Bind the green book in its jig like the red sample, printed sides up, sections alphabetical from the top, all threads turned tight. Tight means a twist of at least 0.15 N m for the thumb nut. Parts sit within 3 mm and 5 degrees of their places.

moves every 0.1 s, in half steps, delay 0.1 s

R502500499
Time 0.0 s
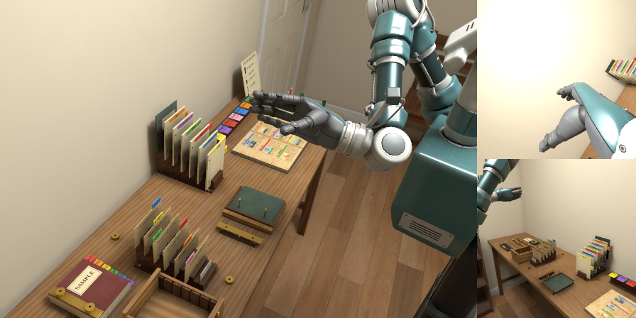C537 R523592411408485463463500593096t515488623i521606624m504606625r487607622l472604602e588559470

hold
Ri501500500r500489501l500498501
Ri502500500m501500500r500458494l502476507
Ri502500500m502500500r502437467l506446496
Rm502500500r503451448l507440468
Rl505463455
Rl501490466
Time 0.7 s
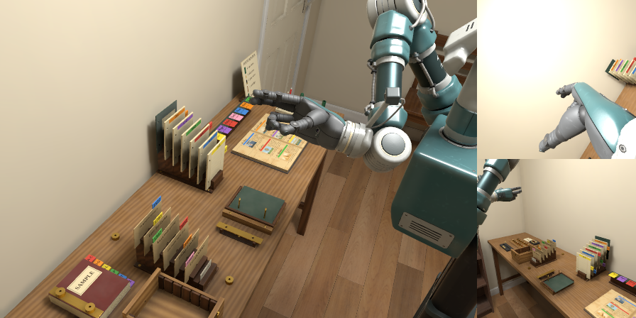C537 R523592411408485463463500593096t515488623i523605624m506606625r489542589l477548596e588559470

hold
Rr500500498l500502495
R503494497r500501496l501501497
R503480497e500482500
R504464498r500500498l500500499e500464500
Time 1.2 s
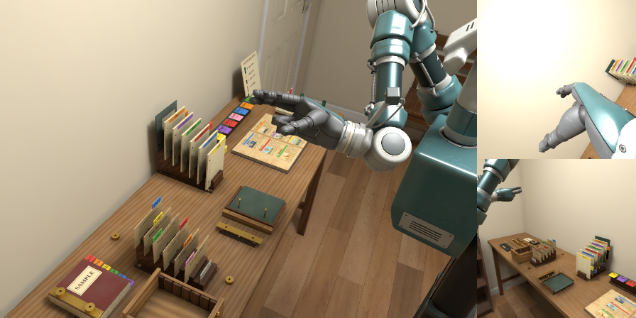C537 R523592411408485463463500593096t515488623i523606624m506606625r490540569l479539561e588559470

R502458499r500500499e497456499
R502470499e497466499
R501486497
hold
hold
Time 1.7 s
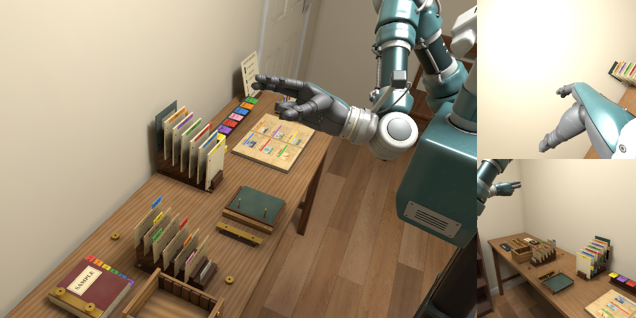C537 R523585411408485463463500593096t515488623i523606624m506606625r490540566l479539560e588551470

hold
hold
B502501499
R502498499 B510503495
B521507488
B533511482
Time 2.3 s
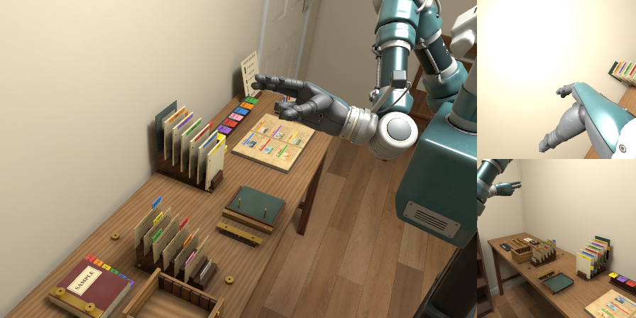C537 R523584411408485463463500593096t515488623i523606624m506606625r490540566l479539560e587552470

B542514477
B549516474
B553517472
B553518472
B551517472
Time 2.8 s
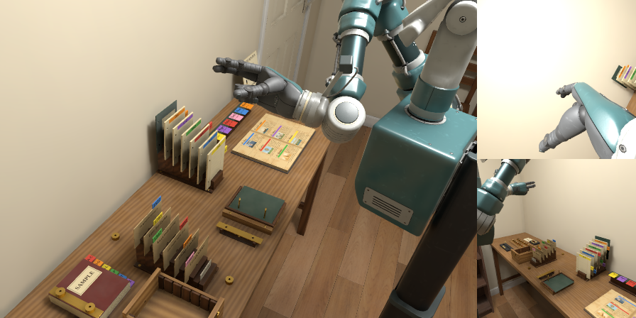C537 R501584427405485471471500596096t515488623i523606624m506606625r490540566l479539560e571552481

B546515474
B540513478
B530510484
B520506490
B508502495
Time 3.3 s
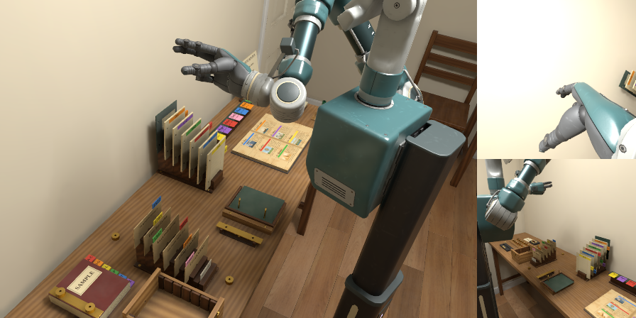C537 R480585446403485479479500598096t515488623i523606624m506606625r490540566l479539560e554551493

hold
hold
hold
hold
hold
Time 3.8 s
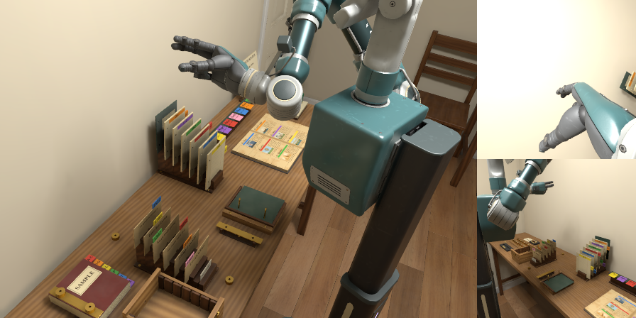C537 R480584447403485480479500598096t515488623i523606624m506606625r490540566l479539560e553551494

hold
hold
hold
hold
hold
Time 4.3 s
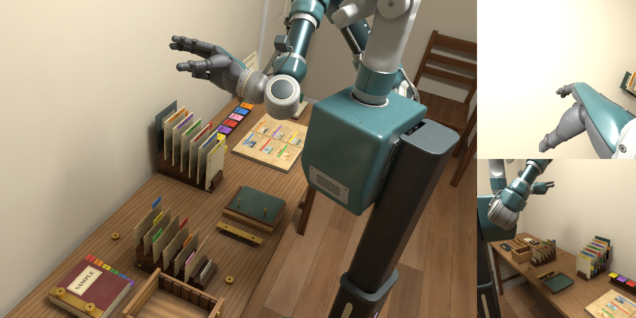C537 R478584448403485480480500598096t515488623i523606624m506606625r490540566l479539560e553552494

hold
R500504500498500496500
R499510503495500493500
R498518505491500489500
R496526506486500482500
R496532506481498478500
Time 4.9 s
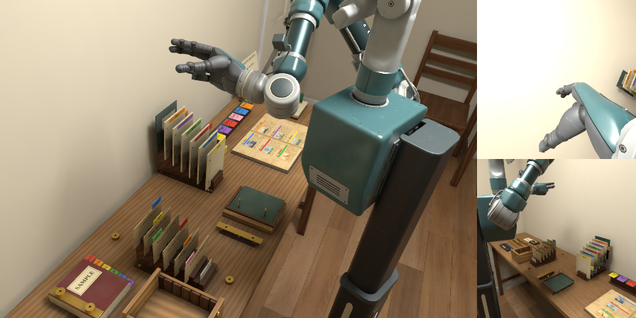C537 R478587448403488480480504598096t515488623i523606624m506606625r490540566l479539560e552553496

R498540505477498473500
R501550506475498467500e495522539
R503556503469496464500e496526545
R508560499463494460500e495534553
R514564492456490456500e494544560
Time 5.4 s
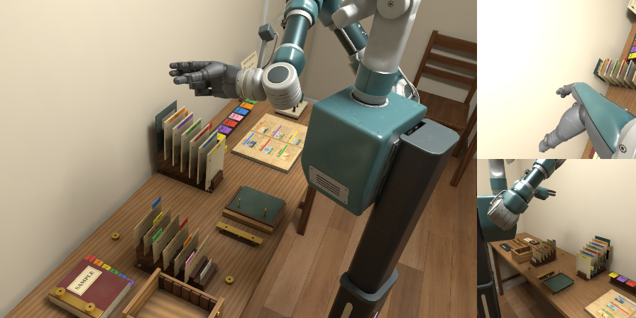C537 R477598450403509479482529594096t515488623i523606624m506606625r490540566l479539560e550558505

R520566485452488451500e495550563
R529562476448486451500e496558565
R537554466441486450500e499566566
R545544458434484450500e502574569
R550528454427482449500e505584570
